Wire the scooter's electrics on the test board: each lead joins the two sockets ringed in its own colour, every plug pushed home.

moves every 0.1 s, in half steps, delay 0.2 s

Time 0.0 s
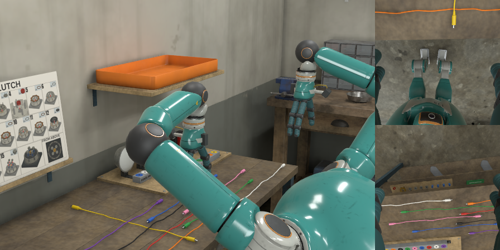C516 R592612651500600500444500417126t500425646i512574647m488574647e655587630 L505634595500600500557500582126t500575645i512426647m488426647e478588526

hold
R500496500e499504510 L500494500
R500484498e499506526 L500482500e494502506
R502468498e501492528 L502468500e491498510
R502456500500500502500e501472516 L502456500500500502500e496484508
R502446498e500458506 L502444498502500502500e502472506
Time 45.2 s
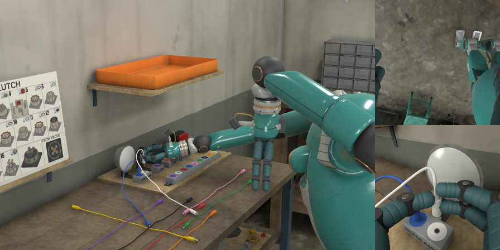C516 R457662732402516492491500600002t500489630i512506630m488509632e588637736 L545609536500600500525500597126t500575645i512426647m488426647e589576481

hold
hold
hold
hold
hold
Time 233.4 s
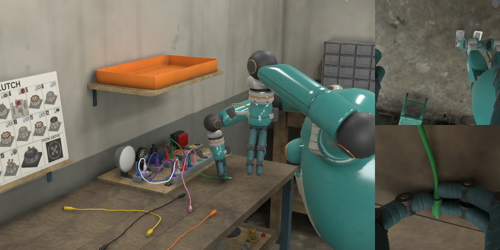C516 R535689736517599499505500600003t500489629i512508629m488510631e591617768 L545609561500600500527500596126t500575645i512426647m488426647e587577505

R500486500
R498480500
R498478500
R500474500
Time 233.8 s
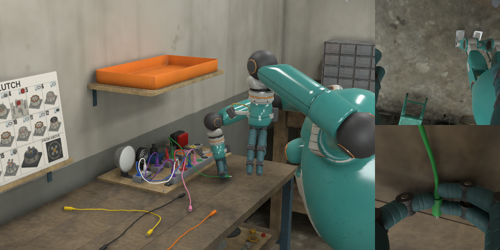C516 R535686736517599499505500600003t500488629i512508629m488510631e591616768 L545609561500600500527500596126t500575645i512426647m488426647e587577505

R500478500
R500490500
R500498500
hold
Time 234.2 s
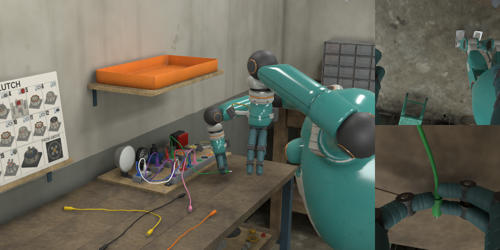C516 R535682736517599499505500600003t500488629i512508629m488510631e591614768 L545609561499600500527500596126t500575645i512426647m488426647e587577505

hold
R495478510501500510500
R489456521501498524500
R487456527500496540500
R488468529501494550500
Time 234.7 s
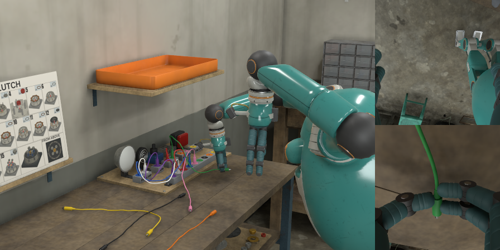C516 R533677738508600500504500600003t500488629i512508629m488510631e595610770 L545609561500600500527500596126t500575645i512426647m488426647e587577505

R488474529501492554500t500516489i500489493m500485491
R486476531499488556500t500517487i500487492m500483490
R486480531497486554500t500519486i500485491m500482489
R486484533497484554500t500520485m500481488
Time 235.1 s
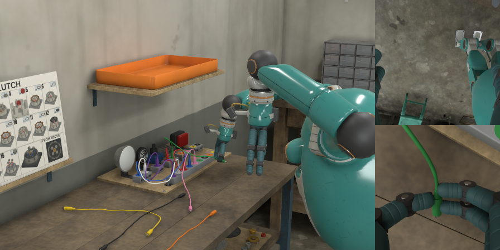C516 R529671745469595499498500600003t500489629i512508629m488510631e615602776 L545609561500600500527500596126t500575645i512426647m488426647e587577505

R484486533495484554500
R482486531493484552500m500480488
R480488531491484552500
R480490533491486552500t500519486m500482489
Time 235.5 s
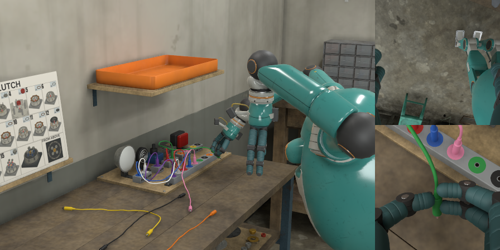C516 R525667752435575491486500599003t500489629i512508629m488509631e630594776 L545609561500600500527500596126t500575645i512426647m488426647e587577505

R485492527492490542500t500521484i500484490m500480487
R487496517492494532500t500518487i500487492m500482489
R485496515492498532500t500516489i500489494m500485491
R485498521492502534500
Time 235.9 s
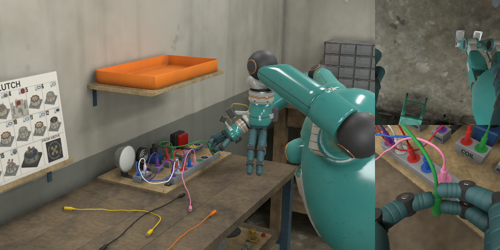C516 R521664757416551481478500598003t500488630i512507630m488509631e635598776 L545609561500600500527500596126t500575645i512426647m488426647e587577505

R483498527494506534500
R476498529494508536500
R470502528494508532500
R465506524497506520500m500484491e487566487
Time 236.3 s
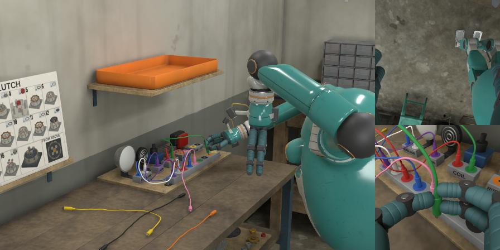C516 R517663763405526482481500598003t500488630i512507630m488509631e641619775 L545609561500600500527500596126t500575645i512426647m488426647e587577505

R467504518m500485491e476534495
R482504509e484512499
R496502502e496504500
hold
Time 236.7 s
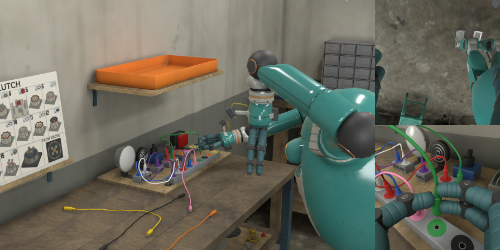C516 R511663767403517484483500599003t500488630i512507630m488509632e638628774 L545609561500600500527500596126t500575645i512426647m488426647e587577505

hold
hold
hold
R500508496504500508500e502518494
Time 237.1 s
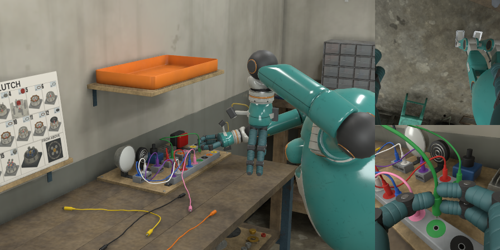C516 R511663767403517484484500599003t500488630i512507630m488509632e638628774 L545609561500600500527500596126t500575645i512426647m488426647e587577505

R502516494505500512500e503536488
R504520494505498510500e505534488
R504518496504498508500e500522492
R502518498502500504500
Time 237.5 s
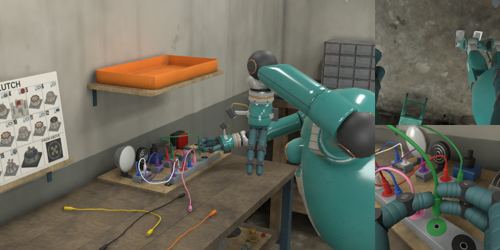C516 R511666766402511484483496598003t500488630i512507630m488509632e639633772 L545609561500600500527500596126t500575645i512426647m488426647e587577505

R500514498
R498512500
R498510500
R498508500
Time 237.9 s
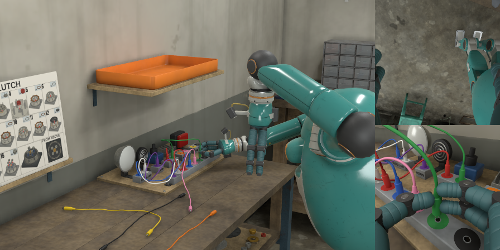C516 R511669766402510484483494598003t500488630i512507630m488509632e638636771 L545609561500600500527500596126t500575645i512426647m488426647e587577505

R498508500
R500508500
R502510500t500517488i500488492m500484490
R502518500t500519486i500486491m500482489
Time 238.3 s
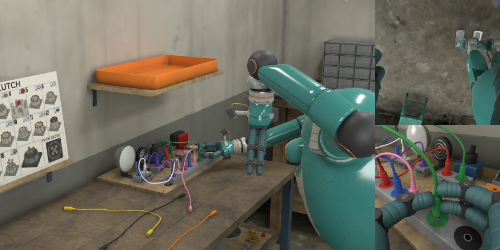C516 R511670766402509484483494598003t500488630i512507630m488509632e638636771 L545609561499600500527500596126t500575645i512426647m488426647e587577505

R502524500t500521484i500485490m500480487
R502528500t500521483i500484489
R502534500
R502526500
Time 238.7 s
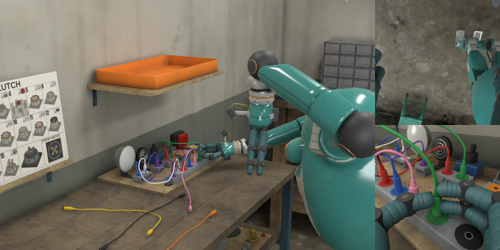C516 R511672766402509484483494598003t500489630i512507630m488510632e637638770 L545609560499600500527500596126t500575645i512426647m488426647e587577505

hold
hold
R502518500
R502512500
R500504500
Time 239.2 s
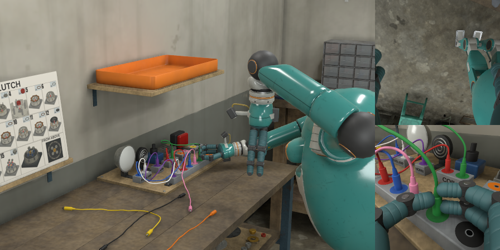C516 R511672766402508484483494598003t500489630i512508630m488510632e637638770 L545609561500600500527500596126t500575645i512426647m488426647e587577505

R500500500
R500498500
hold
Rt500519486i500486491m500482488
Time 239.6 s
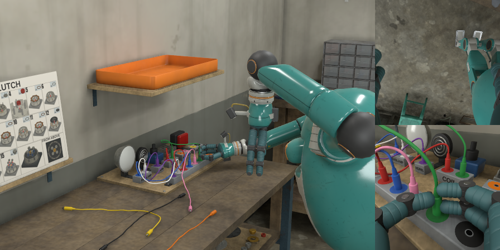C516 R511672766402510484483495598003t500489630i512507630m488509632e637637770 L545609561500600500527500596126t500575645i512426647m488426647e587577505

Rt500516489i500488493m500484491
Rt500517488m500484490
R500500498t500511492i500494495m500490493
R500502498t500499497i500505499m500502497
R502502500t500490499i500513500m500511498
R508500500t500488500i500514501m500512499
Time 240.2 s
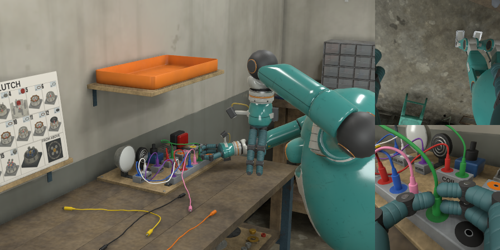C516 R511672766402509484483494598004t500488629i512509629m488510631e638637770 L545609561499600500527500596126t500575645i512426647m488426647e587577505

R518494503i500510501
R528488505t500496501i500504501m500504501
R536482506
R538478506t500501500
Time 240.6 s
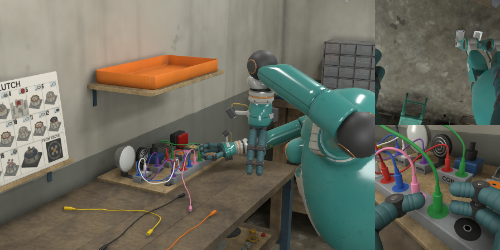C516 R515671767402510484484495598027t500477629i512521630m488521630e641635771 L545609561500600500527500596126t500575645i512426647m488426647e587577505

R532478506t500501500
R526482503
R514490503
R504498500
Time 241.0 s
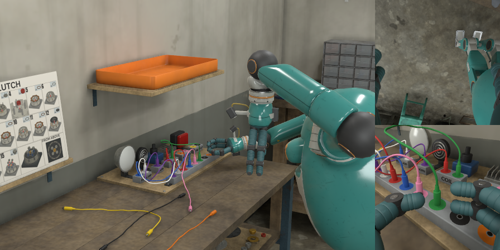C516 R522666768402510484483494598027t500478630i512522631m488522631e648630772 L545609561500600500527500596126t500575645i512426647m488426647e587577505

hold
hold
R530486500500498498500
R556472493500496494500
R554472457503490488500
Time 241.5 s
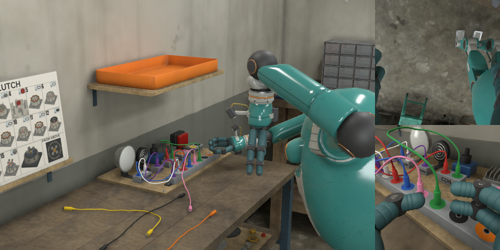C516 R525665768402510483483495598027t500478630i512522631m488522631e650627772 L545609561500600500527500596126t500575645i512426647m488426647e587577505

R536480418503486484500
R515492397503488478500
R498500390505488472500
R488502389508488468500
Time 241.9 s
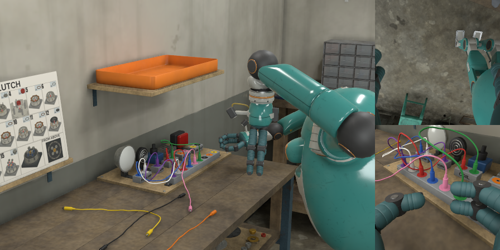C516 R534661752406523476474495597027t500478630i512522631m488522631e657617772 L545609561500600500527500596126t500575645i512426647m488426647e587577505

R484502389508486464500e449510513
R482506391510484460500e421502520
R481506395514482461500e403518515
R481506401516480461500e392546504
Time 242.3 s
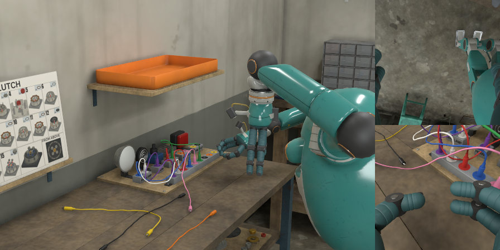C516 R531662727418548469463497593027t500478630i512522631m488522631e647621774 L545609561500600500527500596126t500575645i512426647m488426647e587577505

R481508403516476459500e372572487
R481506405520472459500e353566474
R481506407522470459500e340536466
R481506409526470459500
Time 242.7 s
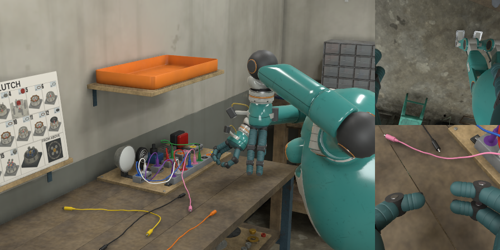C516 R528665705442574465447498585027t500478630i512522631m488522631e620634771 L545609561499600500527500596126t500575645i512426647m488426647e587577505

R479506411530470462500
R479508409534470462500
R481510411538474462500
R483510413540478464500
